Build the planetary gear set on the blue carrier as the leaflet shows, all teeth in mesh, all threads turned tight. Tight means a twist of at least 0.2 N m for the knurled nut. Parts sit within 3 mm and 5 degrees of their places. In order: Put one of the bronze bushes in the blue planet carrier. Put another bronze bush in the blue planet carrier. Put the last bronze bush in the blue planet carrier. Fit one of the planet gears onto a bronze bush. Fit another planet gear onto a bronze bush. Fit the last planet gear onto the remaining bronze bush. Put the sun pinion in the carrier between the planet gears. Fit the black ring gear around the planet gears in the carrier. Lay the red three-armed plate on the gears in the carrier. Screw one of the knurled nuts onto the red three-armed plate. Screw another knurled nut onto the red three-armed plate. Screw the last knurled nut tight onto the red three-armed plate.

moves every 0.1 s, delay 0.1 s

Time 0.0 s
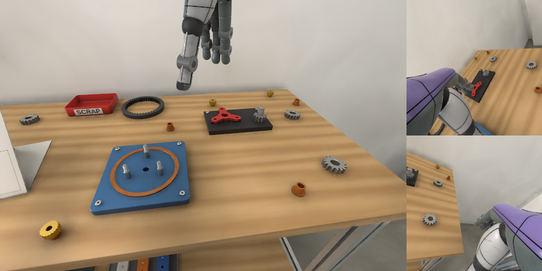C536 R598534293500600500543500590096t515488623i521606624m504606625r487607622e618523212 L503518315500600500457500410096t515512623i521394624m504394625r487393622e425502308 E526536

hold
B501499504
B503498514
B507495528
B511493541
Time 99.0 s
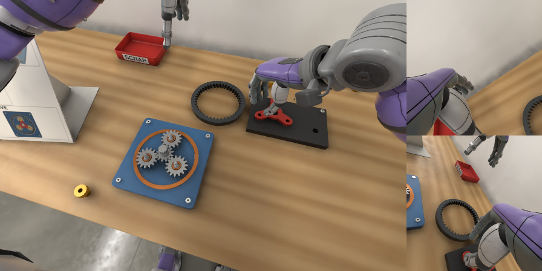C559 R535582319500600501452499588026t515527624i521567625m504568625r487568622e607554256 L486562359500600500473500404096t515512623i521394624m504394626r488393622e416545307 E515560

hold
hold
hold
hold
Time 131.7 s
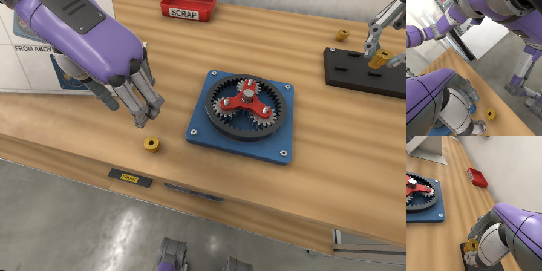C559 R578550319500600500444500583019t515529624i524564625m506564625r490543556e619535240 L475551291500600500410500543036t515478624i524428625m506428625r490460566e392536287 E515560

hold
R500501500
hold
hold
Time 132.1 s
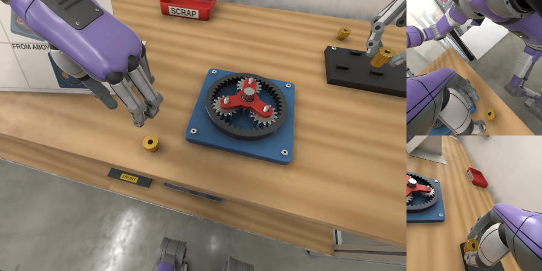C559 R578550319500600500444500583019t515529624i524564625m506564625r490543556e619535240 L475551291500600500410500543036t515478624i524428625m506428625r490460566e392536287 E515560

hold
hold
Le496490497
Le494483495
Le494481494
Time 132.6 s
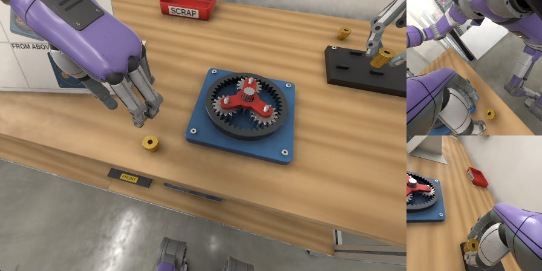C559 R578549319500600500444500583019t515529624i524564625m506564625r490543556e619535240 L475551291500600500410500543036t515478624i524428625m506428625r490460566e391532286 E515560

Le495482494
Le495484494
Le495485494
Le495486494
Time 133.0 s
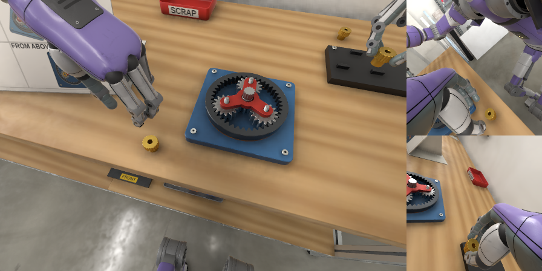C559 R578549319500600500444500583019t515529624i524564625m506564625r490543556e619535240 L475550291500600500410500543036t515478624i524428625m506428625r490460566e388525283 E515560

Le497488496
Le497489497
Le499488497
Rt499511497e500500500 Le498488496
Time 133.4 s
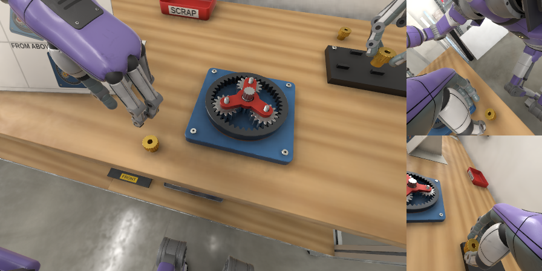C559 R578549319500600500444500583019t515529624i524564625m506564625r490543556e619535240 L475551291500600500410500543036t515478624i524428625m506428625r490460566e388521282 E515560

Le499488495
Le499490496
Le500491497
Le500488496
